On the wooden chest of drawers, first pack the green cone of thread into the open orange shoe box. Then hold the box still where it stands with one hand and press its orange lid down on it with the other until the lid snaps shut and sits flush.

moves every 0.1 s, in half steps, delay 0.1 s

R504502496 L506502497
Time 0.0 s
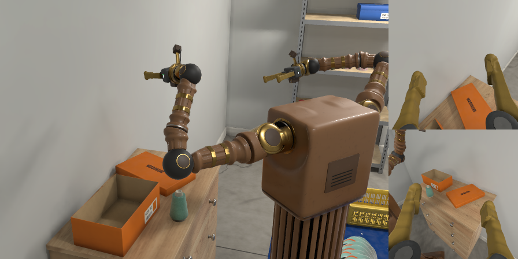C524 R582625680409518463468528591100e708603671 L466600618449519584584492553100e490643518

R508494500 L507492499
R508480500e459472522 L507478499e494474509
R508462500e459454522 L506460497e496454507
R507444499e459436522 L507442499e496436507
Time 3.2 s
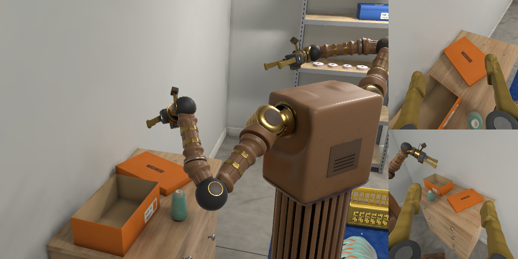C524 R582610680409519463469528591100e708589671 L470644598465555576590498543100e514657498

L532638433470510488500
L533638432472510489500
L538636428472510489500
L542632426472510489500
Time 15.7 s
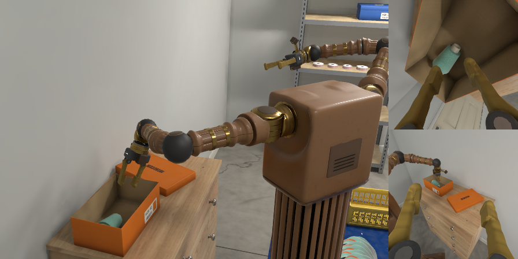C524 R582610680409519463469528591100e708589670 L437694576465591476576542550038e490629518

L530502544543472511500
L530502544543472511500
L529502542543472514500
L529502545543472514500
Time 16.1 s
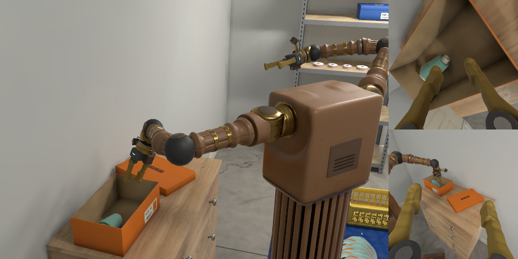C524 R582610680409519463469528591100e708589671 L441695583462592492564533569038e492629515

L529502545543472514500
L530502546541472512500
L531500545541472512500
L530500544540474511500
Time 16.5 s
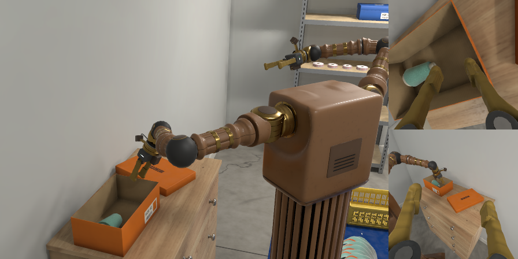C524 R582610680409519463469528591100e708589670 L445695591455589506550520584038e493630513

L529500539537476511500
L523502534531480508500
L521502527524484507500
L517502520518488504500
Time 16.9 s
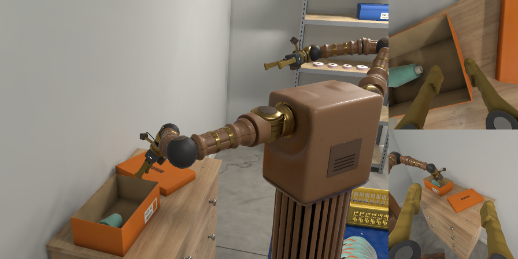C524 R582610680409519463469528591100e708589670 L448695597448584516537505593038e493630513

L513500513
L509500506506498503500
hold
L504500499501500501500
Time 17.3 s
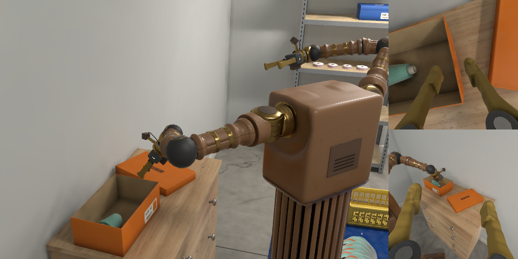C524 R582610680409519463469528591100e708589670 L449695599446582519534500594038e493630513

hold
L506500497
hold
L506504497
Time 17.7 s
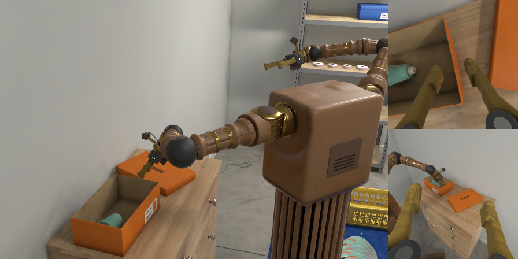C524 R582610680409519463469528591100e708589670 L449695599446582519533500594038e493630513

L503520497
L503540497
L503558497
L503566497
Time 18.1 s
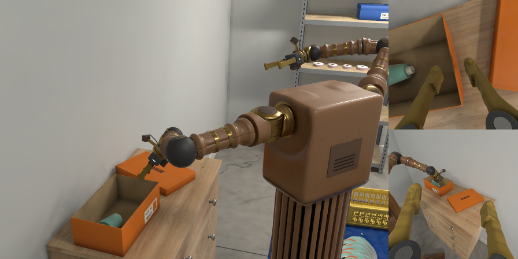C524 R582610680409519463469528591100e708589670 L449698600446582519533500594038e492630514

L501562496
L503552497
L503534497
L506520497499500499500
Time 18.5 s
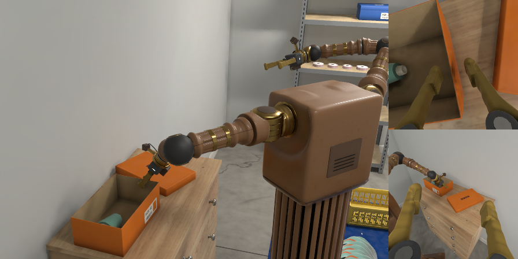C524 R582610680409519463469528591100e708589670 L449708599446582519533500594038e491631517

hold
L506502497500500500462
L504502496500500500500
hold
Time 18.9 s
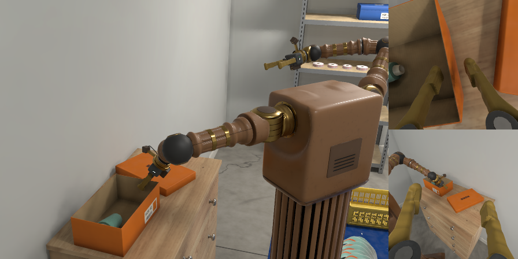C524 R582610680409519463469528591100e708589670 L449709600446582519533500594034e490631518

hold
hold
hold
L507500499
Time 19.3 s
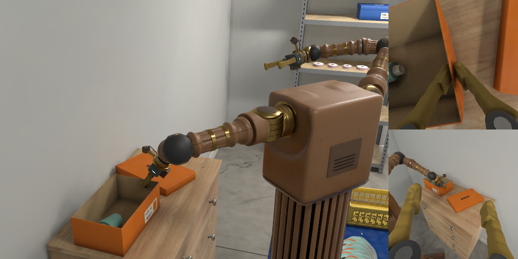C524 R582610680409519463469528591100e708589670 L449709600446582519533500594002e490631518

L520500503
L533500510
L548500517
L557500519
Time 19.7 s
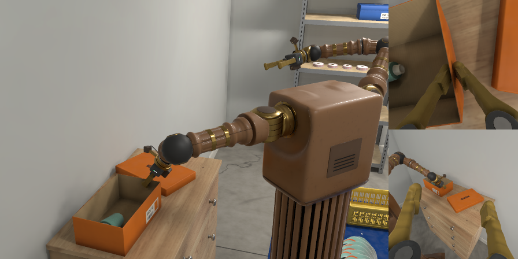C524 R582610680409519463469528591100e708589670 L451709600446582519534500594002e490631518

L558500521
L560500519
L561500521
L561502521
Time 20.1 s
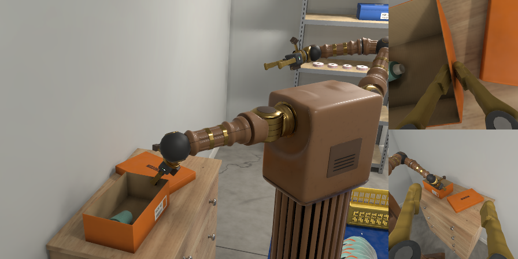C524 R582610680409519463469528591100e708589670 L459709604446582519533500594002e488631522

L557502519
L552502518e481506557
L545502514e483508551
L538500512500500500526
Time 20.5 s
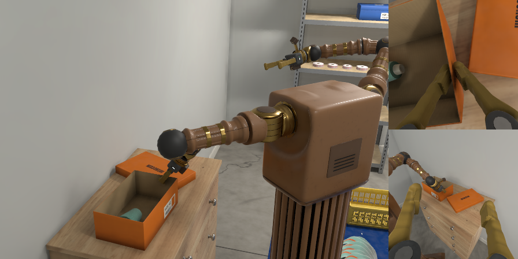C524 R582610680409519463469528591100e708589670 L467709608446582519534500594002e486631527

L527500507
hold
hold
hold
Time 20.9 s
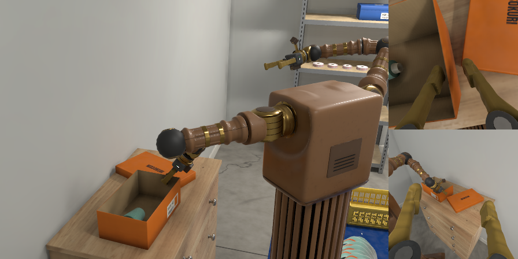C524 R582610680409519463469528591100e708589670 L471709609446582519533500594032e485632530

hold
hold
hold
L503504497
